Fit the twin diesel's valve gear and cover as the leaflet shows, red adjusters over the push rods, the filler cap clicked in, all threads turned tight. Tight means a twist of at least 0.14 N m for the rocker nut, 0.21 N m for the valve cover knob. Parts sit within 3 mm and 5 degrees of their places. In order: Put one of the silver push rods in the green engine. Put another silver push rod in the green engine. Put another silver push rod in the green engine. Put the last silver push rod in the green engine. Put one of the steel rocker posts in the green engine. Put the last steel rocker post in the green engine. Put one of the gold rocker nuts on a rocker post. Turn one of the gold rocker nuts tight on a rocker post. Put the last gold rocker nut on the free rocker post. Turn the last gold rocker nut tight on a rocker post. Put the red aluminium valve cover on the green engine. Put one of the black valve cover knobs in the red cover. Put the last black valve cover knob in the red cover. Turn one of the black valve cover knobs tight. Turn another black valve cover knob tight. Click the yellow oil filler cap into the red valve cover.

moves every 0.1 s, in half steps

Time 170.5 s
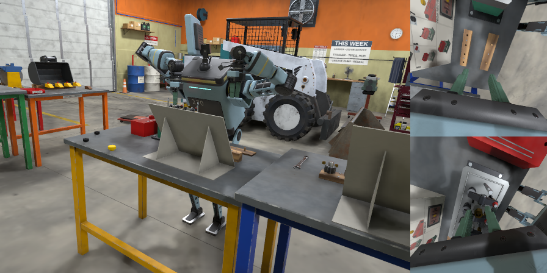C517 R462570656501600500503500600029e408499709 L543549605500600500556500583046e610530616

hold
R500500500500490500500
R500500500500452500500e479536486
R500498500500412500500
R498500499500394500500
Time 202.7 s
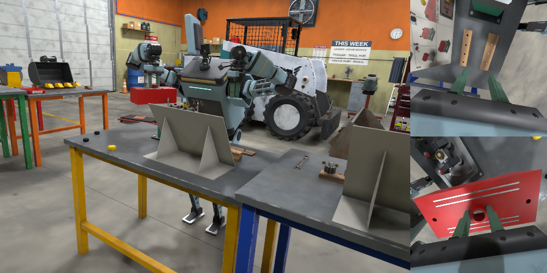C517 R428548674500600500417501444036e384515735 L542549605500600500556500583046e610530616

R520416467499522502500e534450465
R530432470497526501500e533456467
R543458462497536501500e537460462
R558480450500548500500e545462450
R570492446500554500500e551464446
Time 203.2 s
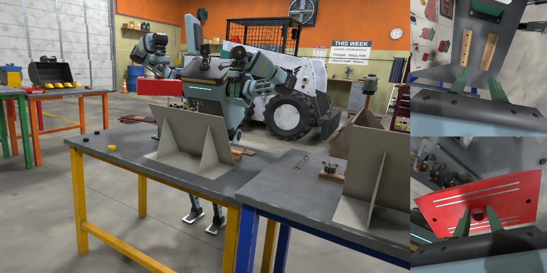C517 R439536663500600500403500477036e394504724 L542549605500600500556500583046e610530616

R575494450500556500500e552466448
R575494455498558499500e558466450
R575494455498558499500e562470452
R575494455499556502500e560486443
R577494455499556502500
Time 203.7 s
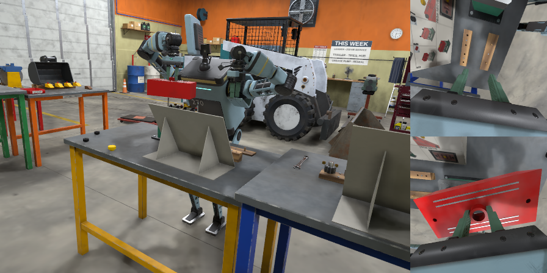C517 R460536650499600500405499532036e410496710 L542549605500600500556500583046e610530616

R571496461500550500500
R559494470498542499500e544502458
R538494484498526499500e523510470
R515496495e508506488
Re500502500
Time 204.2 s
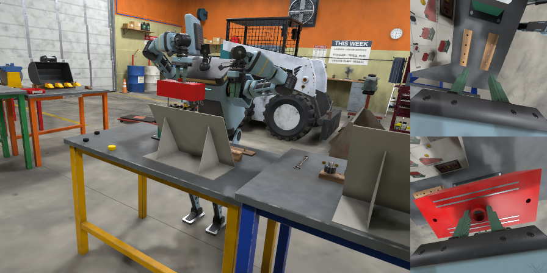C517 R470536644500600500417500556036e420497700 L542549604500600500556500583046e610530616

R497494501500500500500
R499494502
R506504508
R513516517
R514528522501500498500
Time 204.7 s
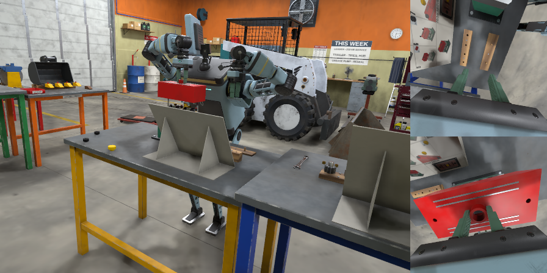C517 R472539647500600500417500556036e419497701 L542549604500600500556500583046e610530616

R514538520
R508550513e488512498
R504560506e489516494
R499560502e488520492
R499556502e491522488
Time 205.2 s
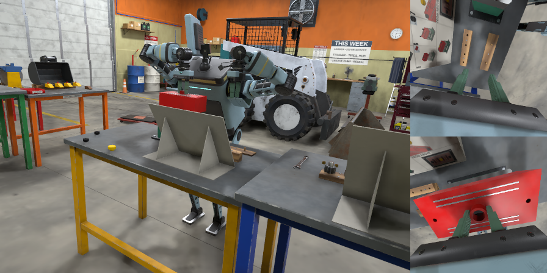C517 R473555649500600500417500556036e415502699 L542549604500600500556500583046e610530616

R499542502e494516492
R501530503500498500500e496512494
R502518501e497508497
R499514502e499506497
R499512502e501504496
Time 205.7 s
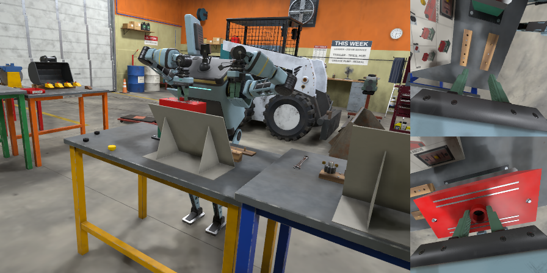C517 R473564649500600500417500556036e414506698 L542549604500600500556500583046e610530616

R502510501e501504496
R502506501e501504496
R500500500e501500498
Re500498500
hold
